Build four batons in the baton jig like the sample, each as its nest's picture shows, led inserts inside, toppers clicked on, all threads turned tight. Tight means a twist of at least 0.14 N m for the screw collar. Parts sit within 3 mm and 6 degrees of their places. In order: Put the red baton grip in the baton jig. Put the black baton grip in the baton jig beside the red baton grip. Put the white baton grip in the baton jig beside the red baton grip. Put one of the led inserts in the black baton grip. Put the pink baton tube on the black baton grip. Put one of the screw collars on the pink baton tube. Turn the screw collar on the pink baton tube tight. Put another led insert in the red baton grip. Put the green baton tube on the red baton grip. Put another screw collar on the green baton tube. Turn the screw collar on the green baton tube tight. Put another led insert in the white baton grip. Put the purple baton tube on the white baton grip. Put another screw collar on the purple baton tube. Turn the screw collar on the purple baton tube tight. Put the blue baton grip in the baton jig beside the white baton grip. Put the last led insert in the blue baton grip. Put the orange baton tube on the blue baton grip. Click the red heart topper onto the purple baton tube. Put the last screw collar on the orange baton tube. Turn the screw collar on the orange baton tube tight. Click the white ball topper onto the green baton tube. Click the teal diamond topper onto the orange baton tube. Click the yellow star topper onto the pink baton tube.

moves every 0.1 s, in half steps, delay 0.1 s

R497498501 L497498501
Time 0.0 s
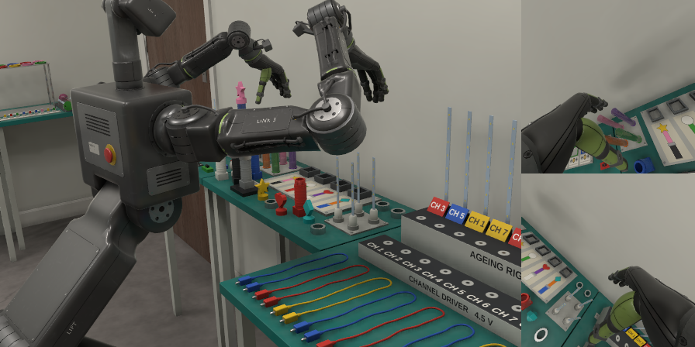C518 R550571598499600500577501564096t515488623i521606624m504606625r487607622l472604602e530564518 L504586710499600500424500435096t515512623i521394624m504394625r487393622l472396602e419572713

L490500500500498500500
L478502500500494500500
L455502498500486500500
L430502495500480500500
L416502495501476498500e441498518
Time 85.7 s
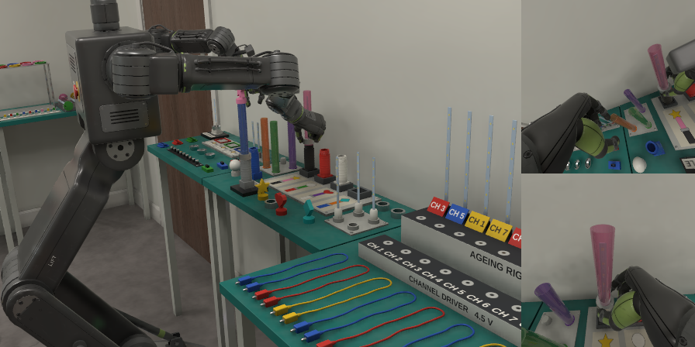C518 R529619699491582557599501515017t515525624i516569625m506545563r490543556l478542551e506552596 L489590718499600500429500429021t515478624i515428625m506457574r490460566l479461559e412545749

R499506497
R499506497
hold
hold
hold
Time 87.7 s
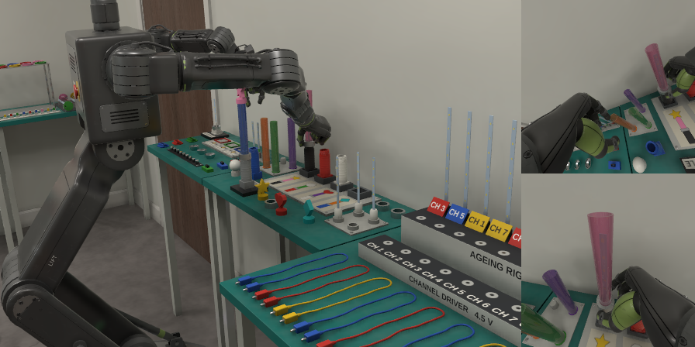C518 R530621699476581553592501540023t514521624i515573625m506545563r490543556l478542551e506550595 L489590718500600500429500429021t515478624i515428625m506457574r490460566l479461559e412545749

R502496497503480499500t501504500i500496500m500499510r500498509l501498508
R502494497
R487502501499500502500t500500501i499500500
R486502500499508502500t500505499i500495499m500500499
R498496492500516500500t501511498i501490498m500500497r500500497l501500497e520574443
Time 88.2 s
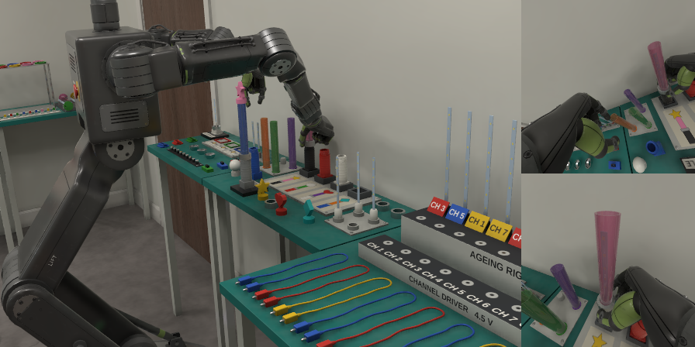C518 R529621700468581549584500554019t515523624i515571625m506543574r490540565l479539559e504541603 L489590718499600500429500429021t515478624i515428625m506457574r490460566l479461559e412545749

R508492489501518498500t501513497i502487497m500500497
R503494492500524500500m500500497r500500497
R494496498500542500500t501514497i501486497m500500497r500500497l500500498
R492498497501558498500m500500497l500500498
R492496497501566498500t502513497m500500497r500500497l500501498
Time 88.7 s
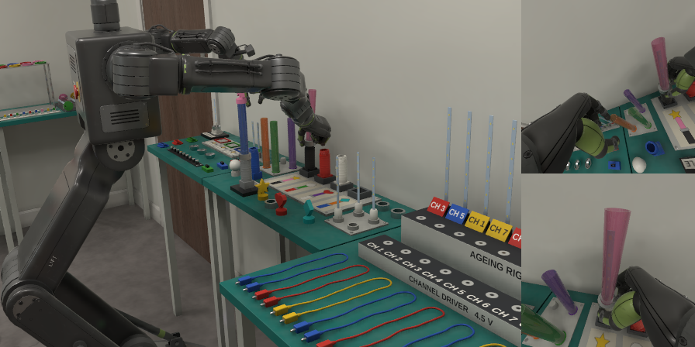C518 R530621699479581555594501534017t515525624i516569625m506543570r490540562l479539556e506555593 L489590718500600500429500429021t515478624i515428625m506457574r490460566l479461559e412545749

R494494498501560498500t501509498i501491498m500500499r500500499
R497496498501538498500t501502500i501498500m500500501r500500501l500500501
R499498497500506500500t500499500i500502500m500500502
R504500498500462500500t500497500i500504500e513484475
R507500497500434500500t500497500
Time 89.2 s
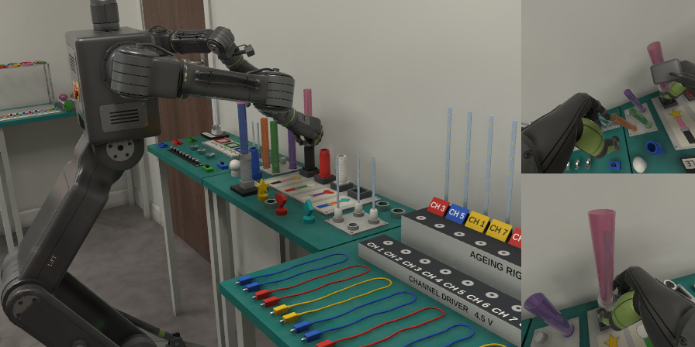C518 R529621699503581559600500494018t515524624i515570626m506543568r490540560l479540555e503562598 L489590718500600500429500429021t515478624i515428625m506457574r490460566l479461559e412545749

R505498496500442500500i500501500
R501494498500460500500
R498496499500470500500
R498498499500470500500m500500501r500500501l500500501e502466511
R499500497500470500500t500499500i500501500m500500503r500500502l500500502
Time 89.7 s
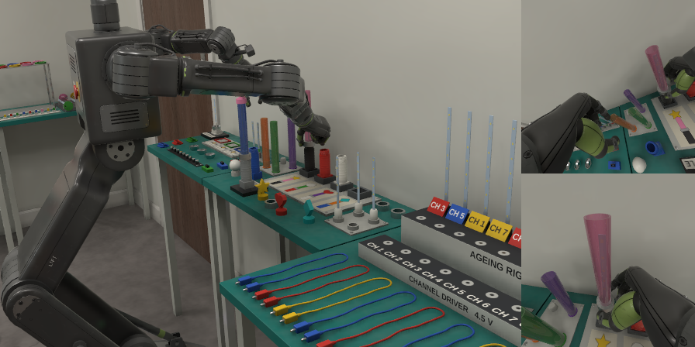C518 R530621699477581554592501539023t514521624i515573625m506543569r490540561l478540555e507556592 L489590718500600500429500429021t515478624i515428625m506457574r490460566l479461559e412545749

R503494499501476498500t500501500i500499500m500500505r500500505l500499504e498470520
R504494498501486498500t501506499i501494499m500500503r500500503l501500503
R498496496500496500500t500502500i500497500m500500502r500500502l501500502
R493500495499510502500t501505499i501495499
R493500495499524502500t501510498i501490498m500500497r500500498l500500498
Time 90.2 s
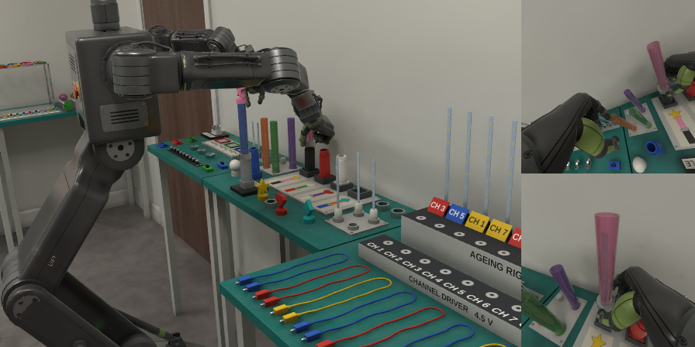C518 R530621699468581549584500554019t515523624i515571625m506543573r490540565l479539559e506550595 L489590718499600500429500429021t515478624i515428625m506457574r490460566l479461559e412545749

R493500495500538500500t501514497i501487497r500500497
R493498495501554498500m500500497l501500497
R493496495501564498500i501487497m500500497r500500497l501501497
R492496497503566499500i502488498l500500498e482532536
R494496498503552499500t501506499i501494499m500500499r500500499l500500499
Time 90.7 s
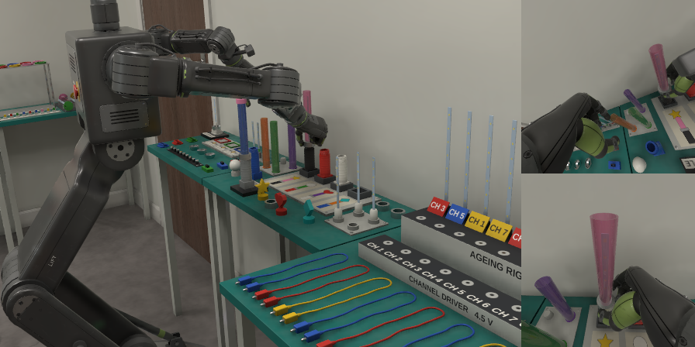C518 R529621699486581557597501523017t514524624i515569625m506543570r490540563l479539557e505560594 L489590718500600500429500429021t515478624i515428625m506457574r490460566l479461559e412545749

R496496499500528500500t501500500i500501500m500500502r500500502l500500502
R501498498500488500500t500498500i499502500r500500502l500500502
R504500498500446500500t501498500i500502500
R506498495500436500500t500498500e518472467
R505496496500450500500t500499500
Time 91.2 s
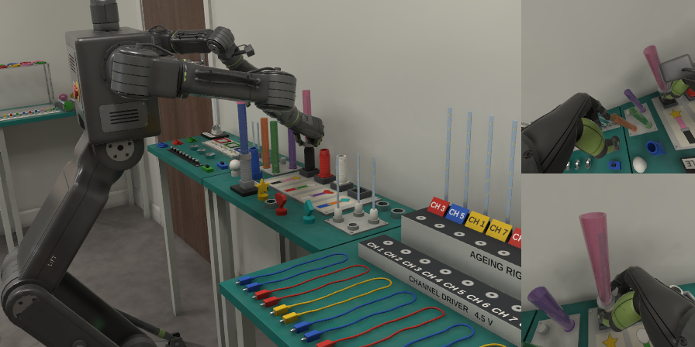C518 R529621700493581558599500511020t514522624i515572625m507543570r490540563l479540557e505561595 L489590718500600500429500429021t515478624i515428625m506457574r490460566l479461559e412545749

R503496499500464500500
R499498502500470500500
R498498499500472500500
R499498497500472500500t501500501i500499500m500500504r500500503l500499503
R502496497500478500500t501502500i500498500
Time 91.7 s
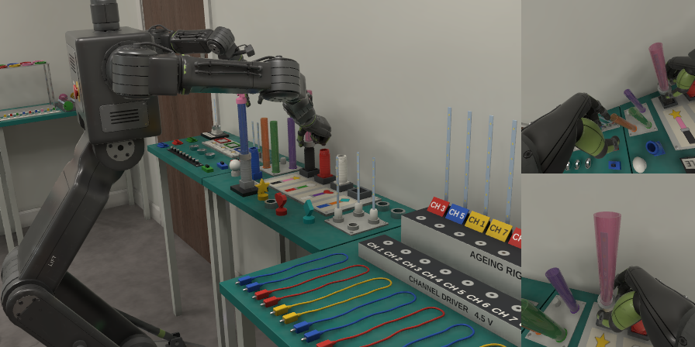C518 R529621700473581552589501546021t514521624i516572625m507543570r490540563l479540557e507554593 L489590718500600500429500429021t515478624i515428625m506457574r490460566l479461559e412545749

R501494498501488498500t501507499i500493499m500500501r500501501l500500501e498494506
R495498497500502500500t500503500i500498500m500501501r500500501
R495500494499518502500t500507499i500493499m500500499r500500499
R493498495500530500500t501512497i501488497m500500497r500500497l501500497
R493498495500544500500t501513497i501487497
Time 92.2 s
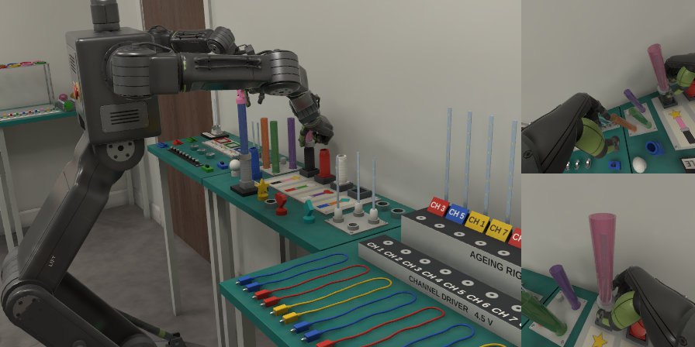C518 R530621699470581550587501550018t515524624i515570625m507543574r491540566l478539559e507551594 L489590718500600500429500429021t515478624i515428625m506457574r490460566l479461559e412545749

R493498495500558500500t502514497i502486496m500500497r500500497
R494498498501566498500m500500497r500500497l501500498e483536527
R494496498501564498500t501510498i501489498l500500498
R494496498501542498500t500504499i500497499m500500501r500500501l500501500
R497498498501512498500t500499500i500501500l500500501
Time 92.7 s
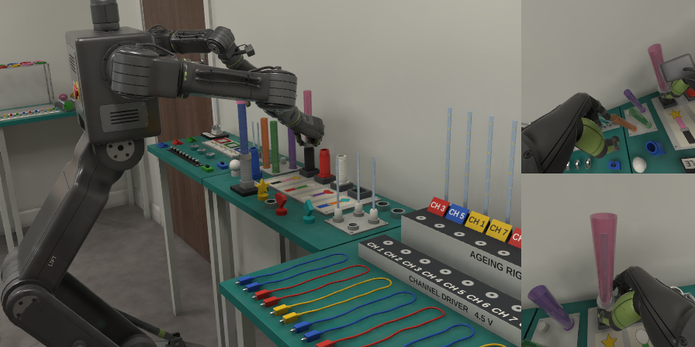C518 R529621699499581558600500501017t514524624i516569625m507543568r491540561l479539555e504562597 L489590718500600500429500429021t515478624i515428625m506457574r490460566l479461559e412545749

R504498498500470500500t500497500i500503500
R507498497499438502500i500503500e519474462
R506498495500440500500t500498500
R504496498501458498500m500500501r500500501l500500501
R500498500500468500500
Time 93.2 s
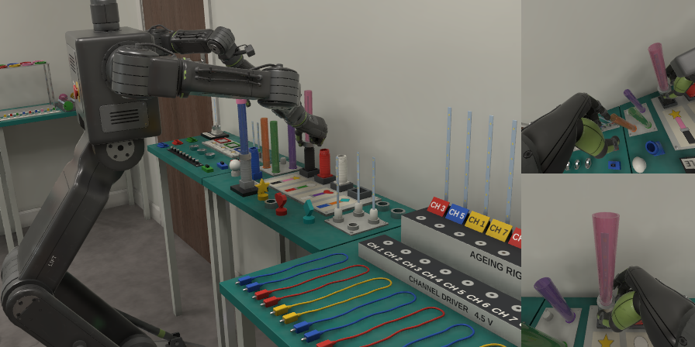C518 R530621699484581556597500526022t514521624i515573625m507543570r491540562l479539556e506559593 L489590718499600500429500429021t515478624i515428625m506457574r490460566l479461559e412545749

R500496500500470500500t501499500m500500502r500500502l500500502
R499498497500470500500i500501500m500500502
R501496498500474500500t501504500i500496500m500500503r499500503l500500502
R504494498500484500500l500500502
R499496497i500496500
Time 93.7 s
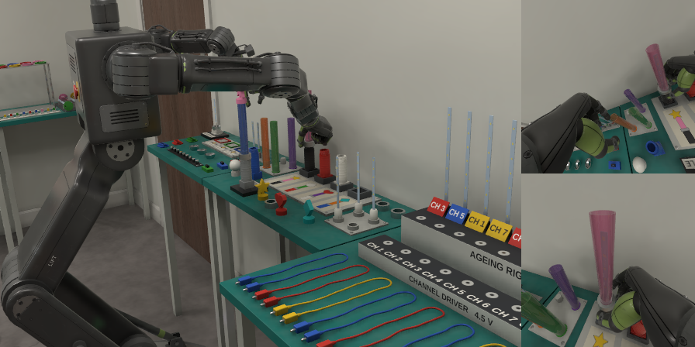C518 R530621700469581550585500552022t515521624i515573625m507543573r490540565l479539558e506551595 L489590718500600500429500429021t515478624i515428625m506457574r490460566l479461559e412545749

R493500495500510500500e501510496
R492500494500522500500t501507499i501493499m500500498r500501498l500500498
R493498495500536500500t501512497i502488497m500500497r500500497l501500497
R495498497500552500500t501513497i501487497m500500497r500500497
R495496497503562499500t501513497i501486497m500500497r500500497l501501497e488544511
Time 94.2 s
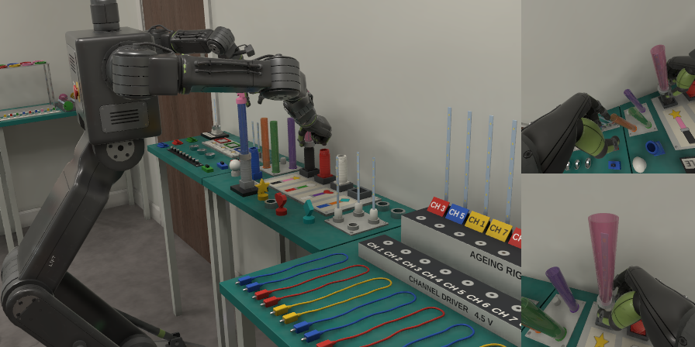C518 R529621699476581553591501541017t515525624i516570625m507543572r490540564l479539558e507555593 L489590718500600500429500429021t515478624i515428625m506457574r490460566l479461559e412545749

R492496497503566499500m500500497r500500497
R494496498501554498500t501507499i501493499m500500499r500500499l500500499
R496496499500530500500t501500500i501500500m500500502r500500502l500499501
R499496497500512500500t501498500i501502500r500500502
R499498494t501497500i500503500l500500502
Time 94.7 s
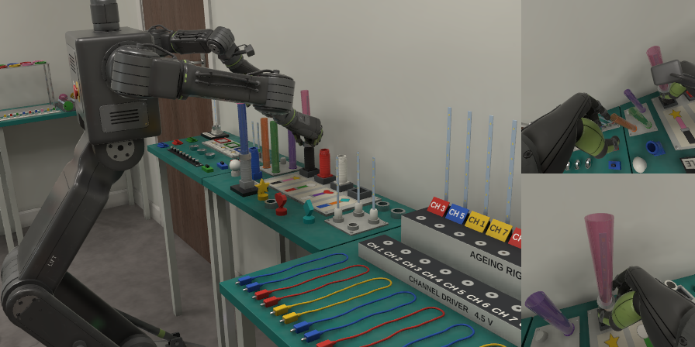C518 R529621700503581559600500494018t514524624i516570626m507543570r490540562l479540556e503563598 L489590718500600500429500429021t515478624i515428625m506457574r490460566l479461559e412545749

R498498496l500500501
hold
R498498499
Rr500500501
Rt500499500m500500502r500500502l501500501
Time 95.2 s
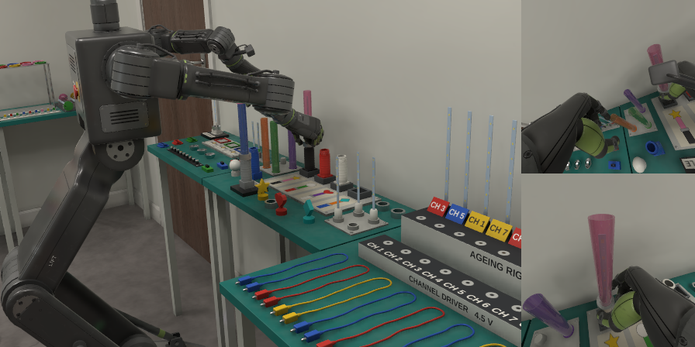C518 R529621699504581559600500492022t515521624i516573626m507543571r490540563l478539557e503564599 L489590718500600500429500429021t515478624i515428625m506457574r490460566l479461559e412545749

R498498499t500498500i499501500l500500502
Rl500500502
R498498499m500500501r500500501
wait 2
R502498497497470501500e512482476
R505500496494440501500
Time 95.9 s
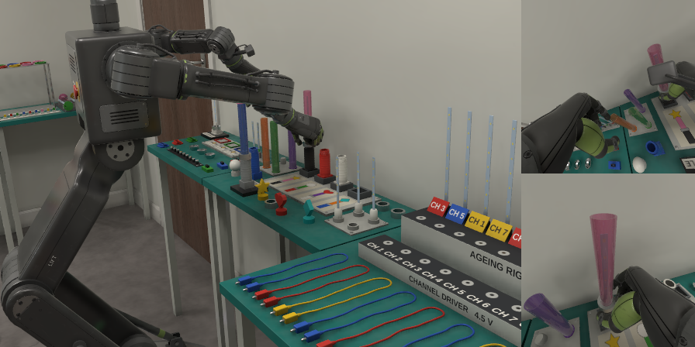C518 R529621700502581558600501495024t515520624i515574626m507543574r490540566l478539559e503564599 L489590718500600500429500429021t515478624i515428625m506457574r490460566l479461559e412545749

R507498493497440501500e517470468
R503498495500452500500e510474485
R503496499500458500500
R501498498500460500500
R501494498502468501500t500505501i500494500
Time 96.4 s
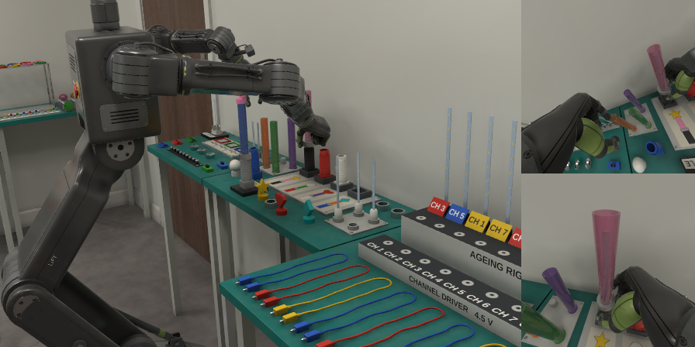C518 R529622699475582551590501543024t515520624i515574626m507543574r490540566l478539559e506556593 L489590718500600500429500429021t515478624i515428625m506457574r490460566l479461559e412545749

R504494498503480499500e500492507
R499496497500494500500t500505500
R495500494499514502500t501504499i501495499
R492500494500532500500t500509498i501491498m500500498r500501498l501500498
R493500495500548500500t501509498i501489497m500500497r500500497
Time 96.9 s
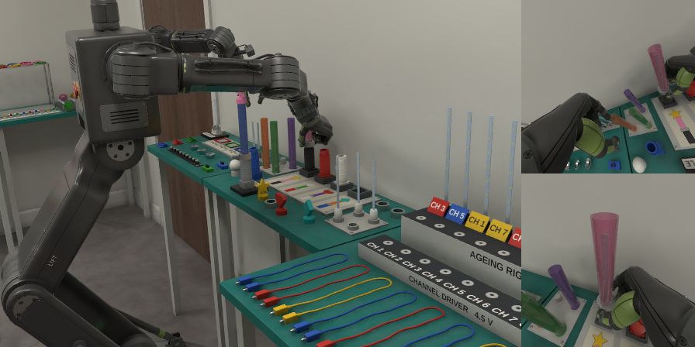C518 R530621699472582550588502547018t515523625i515570626m507543574r490540566l478539559e506553594 L489590718499600500429500429021t515478624i515428625m506457574r490460566l479461559e412545749

R493498495500560500500t501512497i501487497m500500497r500500497l501501497
R492498497501568498500t502512497m500500497r500500497
R491496499501570498500t501510498i501490498e476526552
R493496500500550500500t501504499i501496499m499500500r500500501l500499500
Rt500499500i500501500m500500502l500499501
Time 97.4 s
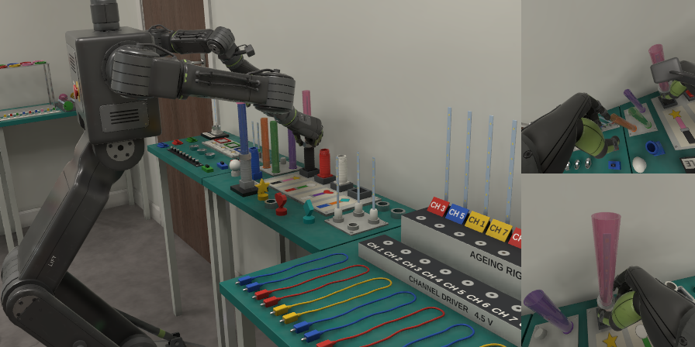C518 R529621699501582557600501497017t514524624i515569625m507543569r490540562l479540556e503563598 L489590718499600500429500429021t515478624i515428625m506457574r490460566l479461559e412545749

R502500497498474499500t500497500i500503500
R506500495500436500500t501496500i500504500l500500501
R506498495500432500500e520476460
R504496498500446500500e513468482
R500496500500456500500m500500502r500500502l500500501
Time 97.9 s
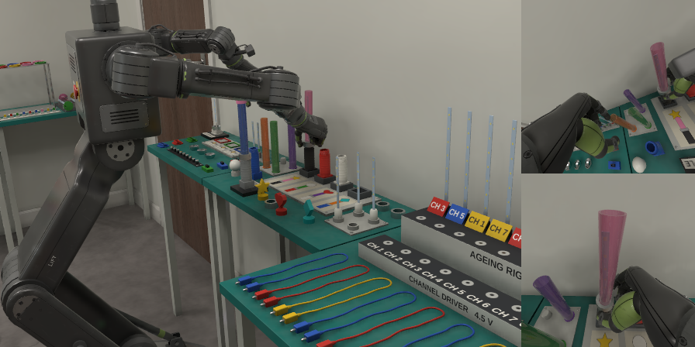C518 R529622699484582555596501527024t515520624i515574626m507543571r490540563l479539557e505561593 L489590718499600500429500429021t515478624i515428625m506457574r490460566l479461559e412545749

R500498500500458500500l500500502
R503496499502464501500t500505500i500495500m499500503r500500502
R503494499503478499500
R501496496500496500500
R493498495499514502500t500501500i500497499e499514494
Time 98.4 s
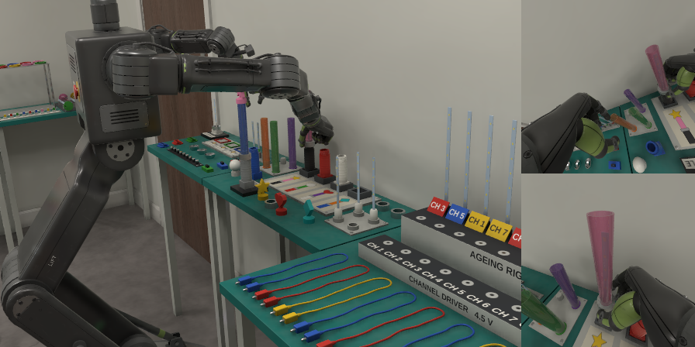C518 R530621700469582548584501554019t515523624i515571626m506543574r490540566l478539559e506553594 L489590718500600500429500429021t515478624i515428625m506457574r490460566l479461559e412545749

R492498494500532500500t501507499i501492498m500500498r500500498l501500499e499532487
R493498495500550500500t501512498i501487497m500500497r500500497l501500497
R495498497501560498500t502513497i502487497m500500497
R492496497501568498500t502514497i502486497m500500497r500500497l501500497
R491496499501570498500t502511498i501489498e475524551
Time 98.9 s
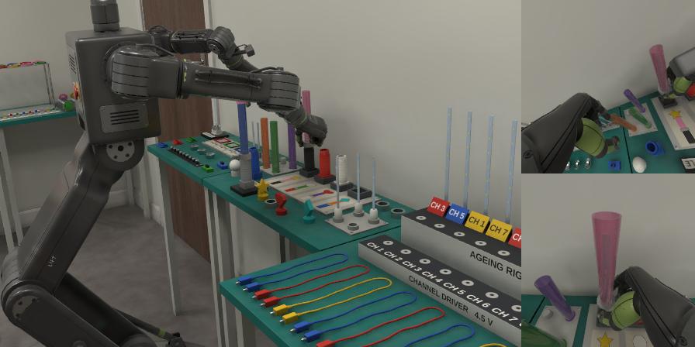C518 R529622699490582556599501517017t515524624i516569625m506543571r490540563l479539557e505561593 L489590718500600500429500429021t515478624i515428625m506457574r490460566l479461559e412545749

R494496498500550500500t501504499i500496499m500499500r500501500l500500501
Rt500499500i499501500m500500502r500500502
R502500497500474500500t500497500i500503500
R507500497500434500500t500496500i500503500e523480453
R508498496500430500500t500497500
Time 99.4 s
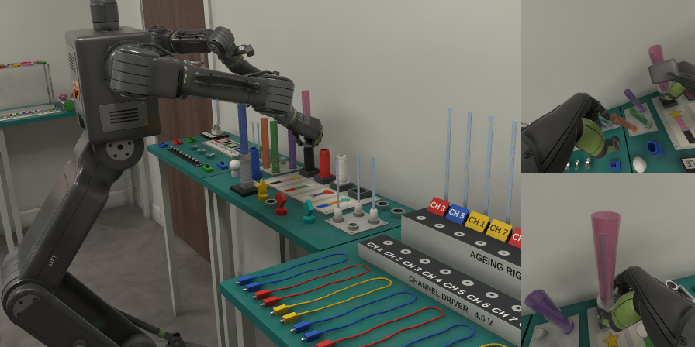C518 R529622700497582557600501503021t514522624i516572626m506543572r491540563l479539557e503564598 L489590718500600500429500429021t515478624i515428625m506457574r490460566l479461559e412545749

R504496498500444500500
R500496500500454500500i500501500m500500501r500500501l500500501
R500496500500456500500t501502500i499499500m500500502r500500503l500500502
R503494499503466499500i500498500
R503494499503480499500t501507499i500493499m500501500r499500500l500500501
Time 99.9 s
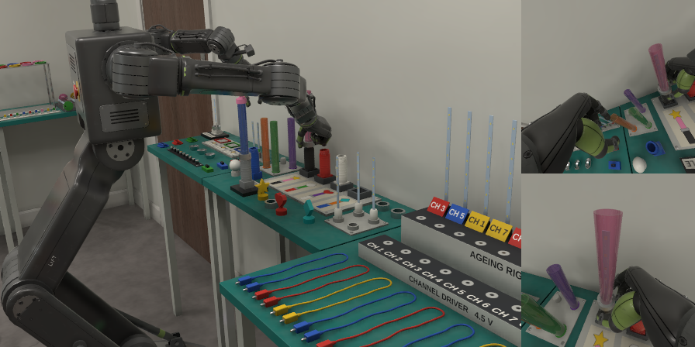C518 R529622699471582549587501549023t515520624i515573626m506543573r491540565l479539559e506557593 L489590718500600500429500429021t515478624i515428625m506457574r490460566l479461559e412545749

R498498496500500500500t501512498i501488497m500500497r500500497l500500497
R493498495498520499500t500499500i499500500m500500501r499500500l500500501
R492498494500538500500t500503500i500496500m500500501r500500501l500500501e497536491
R493498495500552500500t501509498i501490498m500500498r500501498l500500499e491548499
R495498497500562500500t502513497i502486496r500500497l501500497e485542519
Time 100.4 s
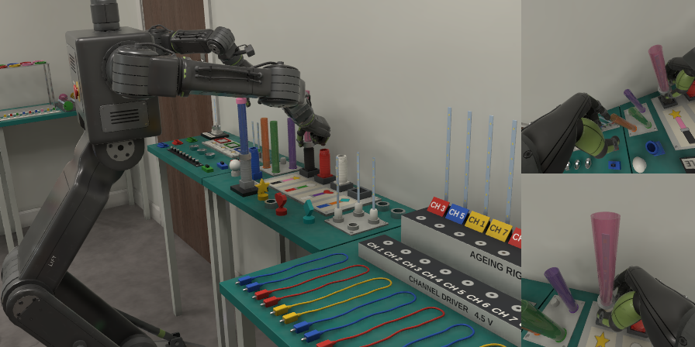C518 R529622699476582552591501541019t515523624i515570625m506543573r490540565l478539559e506558592 L489590718499600500429500429021t515478624i515428625m506457574r490460566l479461559e412545749

R494496498501570498500m500500497r500500497l501501497
R491496499501566498500t501509498i501491498r500500499l501500499
R494496498501542498500t500502500i500498500m500500501r500500501l500500501e483510539
R499498497500506500500t500498500i500502500m500500502r500500502
R504498498499460502500t500496500i500503500
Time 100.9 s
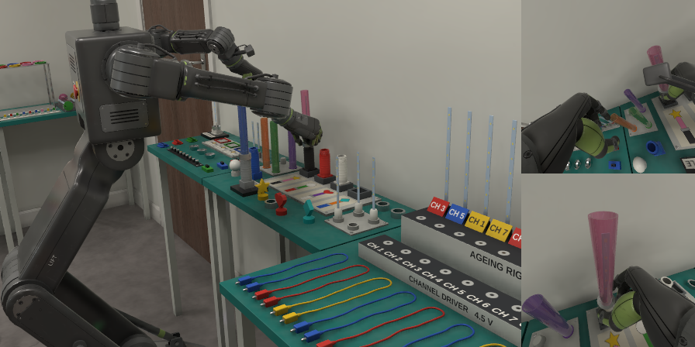C518 R529621700506582557599501488018t515524624i515569625m506543570r490540562l479539556e502566600 L489590718499600500429500429021t515478624i515428625m506457574r490460566l479461559e412545749

R507500497499430502500i500503500l500500501e523476453
R505498496500434500500t500499500
R504496498501448498500i500502500
R500496500500454500500m500500502r500500501l500500501
R500496500502458501500t501504500i500496500m500500503r500500502l501500502
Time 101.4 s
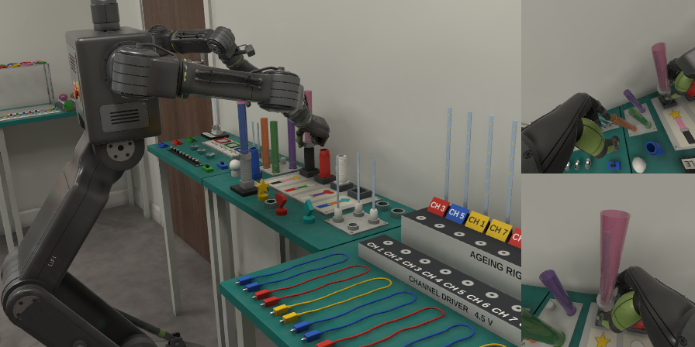C518 R529622699480582553594501534023t514520624i515573625m506543572r490540564l478539558e506561592 L489590718499600500429500429021t515478624i515428625m506457574r490460566l479461559e412545749

R503494499503470499500
hold
R496498495500508500500
R493498495500526500500t500507499i500493498m500500498r500500498l500500498e497524493
R493498495500544500500t501512498i501488497m500500497r500500497
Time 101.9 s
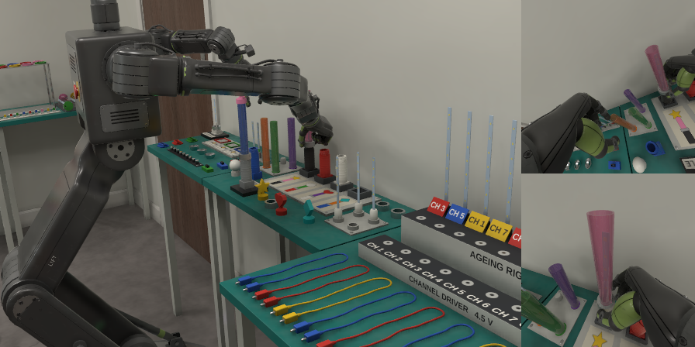C518 R529622699471582549587501549019t515523624i515571625m506543574r490540566l479539560e506557593 L489590718499600500429500429021t515478624i515428625m506457574r490460566l479461559e412545749

R493498495500558500500t501512497i501487497m500500497r500500497l500500497
R493496495500566500500t502513497i502487497m500500497r500500497
R492496497501572498500e477526547
R493496500501558498500t501506499i501494499m500500499r500500499
R496496499500530500500t500499500i499500500m500500502r500500502l500500501
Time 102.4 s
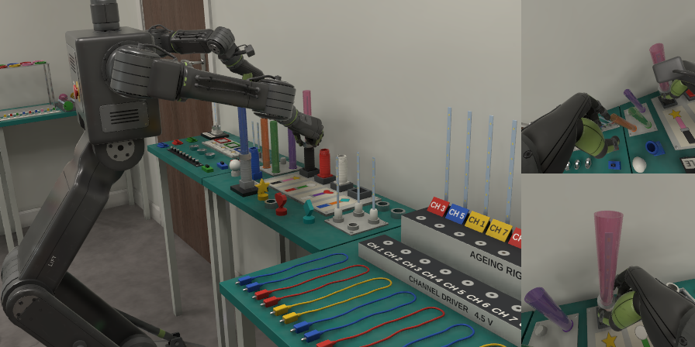C518 R529622699499582557600501500017t515525624i516569625m506543570r490540562l479539556e503566596 L489590718499600500429500429021t515478624i515428625m506457574r490460566l479461559e412545749

R499498497500512500500t500497500i499502500m500500502
Ri500502500r500500501
hold
hold
Rt501498500i500501500m500500501r500500501l500500501
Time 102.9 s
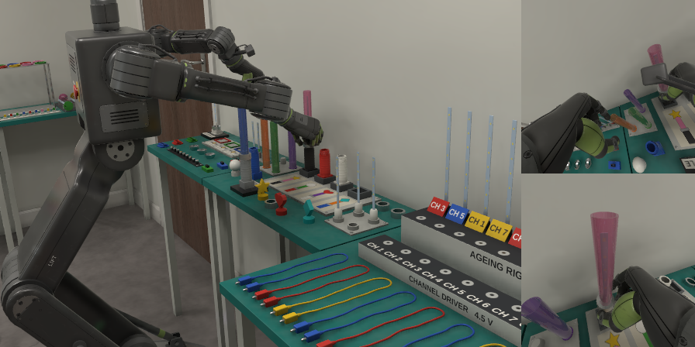C518 R529622699508582557599501486021t514522624i515572625m506543572r490540563l479539557e501568600 L489590718499600500429500429021t515478624i515428625m506457574r490460566l479461559e412545749

Ri500502500m500500502r500500502
Rl500500502
R499496497500486500500
R505498496500450500500t500499501m500500501r500500501
R508500496500428500500e525474449
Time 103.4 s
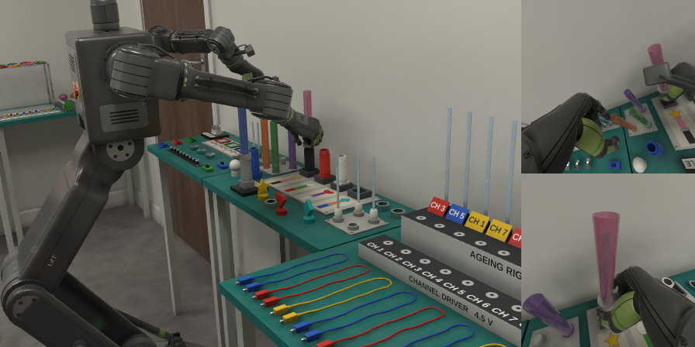C518 R529622700502582557600501495024t515520624i515574625m506543574r490540565l478539559e501567599 L489590718500600500429500429021t515478624i515428625m506457574r490460566l479461559e412545749

R508496496500436500500
R504494498500448500500
R501498498500454500500
R503496499502460501500t500506500i500496500
R503494499503472499500
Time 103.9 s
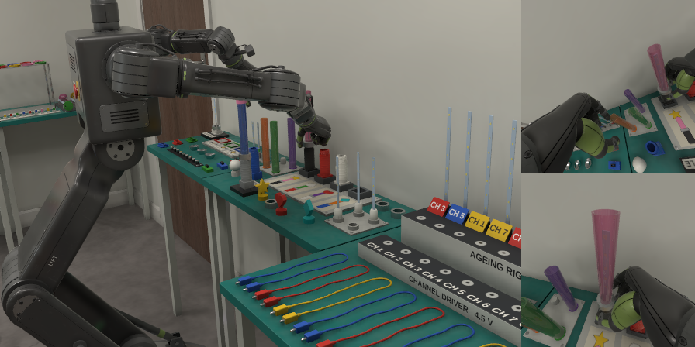C518 R529622699472582550589502546024t515519625i516574625m506543574r490540566l478539559e506560591 L489590718500600500429500429021t515478624i515428625m506457574r490460566l479461559e412545749

R501494498501490498500i500496500
R495498497500512500500t500503499i500498500
R493500495499530502500t500508498i500493499m500500498r500501498l501500499
R493500495500548500500t501513497i501488497m500500497r500500497l501500497
R493498495500560500500t502513497i502486497m500500497e488534514
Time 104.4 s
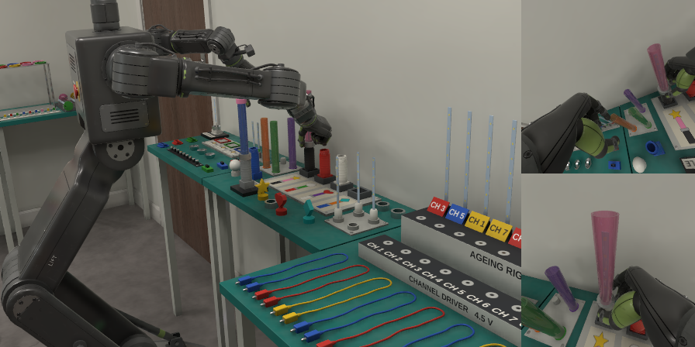C518 R529622699473582551590501544018t515525624i515571625m506543574r490540565l479539559e506559592 L489590718499600500429500429021t515478624i515428625m506457574r490460566l479461559e412545749

R492496497501568498500t502514497i501486497m500500497r500500497l501500497e483528532
R492496497501570498500t502512497i501488497e477524547
R494496498500552500500t501505499i500495499m500500499r500500499l500501500
R497496498500524500500t500499500i500501500m500500502r500500502l500500501
R502500497500478500500t500497500i500503500
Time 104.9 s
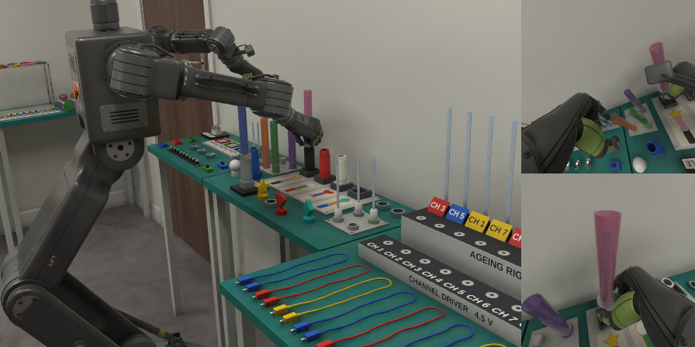C518 R529621699506582557599501488017t514525624i515570625m506543570r491540562l479540556e502566599 L489590718500600500429500429021t515478624i515428625m506457574r490460566l479461559e412545749

R505500496500436500500t500497500i500503500
R508498496500430500500l500500501e522472457
R504496498500444500500i501500500e515466481
R502496501500452500500t500498500
R502496501500454500500t501501500i500499500m500500503r499500503l500499502
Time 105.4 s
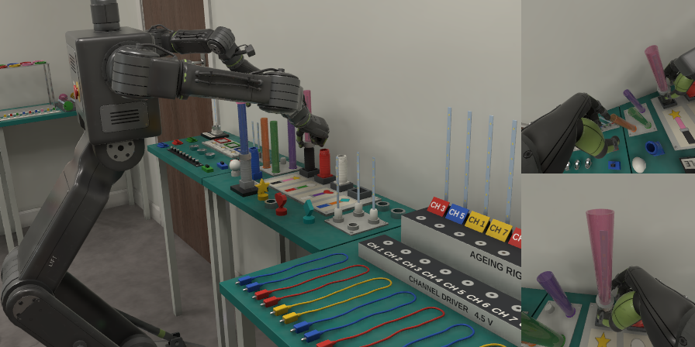C518 R529622699479582553594501535022t514522624i516573625m506543572r491540564l479540557e505562592 L489590718499600500429500429021t515478624i515428625m506457574r490460566l479461559e412545749

R503494499502466501500t501504500i499496500
R501494498503480499500i499496500r500500502
R498498496500500500500t501501500i500499500
R495498494500520500500t501506499i501494499m500500499r500501499l500501499
R492500494500538500500t500511497i501489497m500500497r500500497l501500497
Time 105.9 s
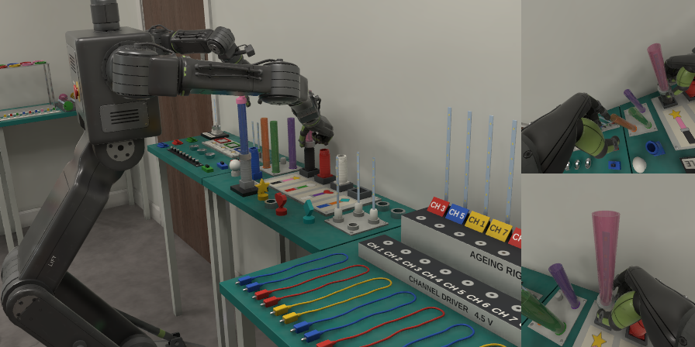C518 R530622699470582549586501550019t515523624i515571626m507543574r490540566l479539559e506556593 L489590718499600500429500429021t515478624i515428625m506457574r490460566l479461559e412545749

R492498497500552500500t500514497i501487497l501501497
R495498497500562500500t501513497i501486497m500500497r500500497e486534520
R492496497501570498500m500500497r500500497l501500498
R492496497501566498500t502508498i501491498m500500498r500500499l500500499
R494498498500542500500t500502500i500498500m500500501r500500501l500500501
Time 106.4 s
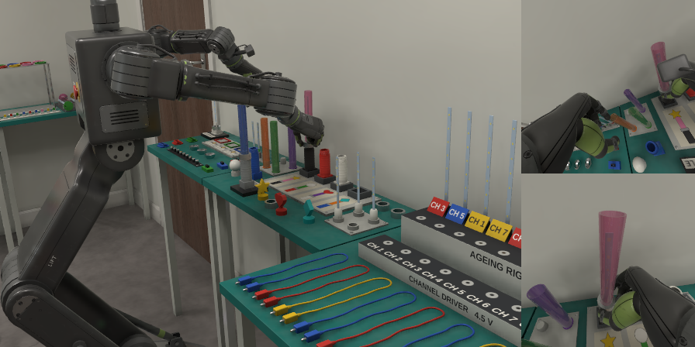C518 R529622699500582557600501500017t514525624i515570625m507543570r490540562l479539555e504564595 L489590718499600500429500429021t515478624i515428625m506457574r490460566l479461559e412545749

R499498497500506500500t500499500i500502500m500500502r500500502
R504498498500460500500t500497500i500503500e516482470
R507500497500430500500
R508498496500434500500
R504496498500448500500e511470484
